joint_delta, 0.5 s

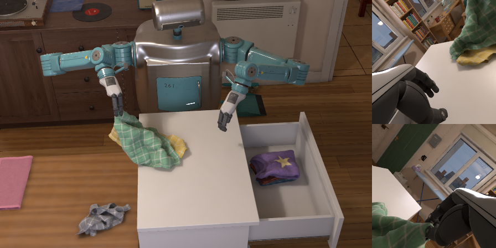R joints 117 68 -74 128 71 -70 50, 507 -230 412, 36 10 -93, 90 24 37, 0, tips 15 33 123, 21 45 124, 4 44 124. L joints 96 57 -63 123 81 -77 38, 479 170 313, 0 -8 -100, -87 50 -4, 36, tips 15 -22 124, 21 -72 125, 4 -72 125. Torso joints 242. Base. Camera 1986 -30 1600, -76 2 -65, 5 100 -2

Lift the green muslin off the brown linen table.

Rt501506499i499496499m500499499 L527362451483388419673501t500500500i500500500m500500500
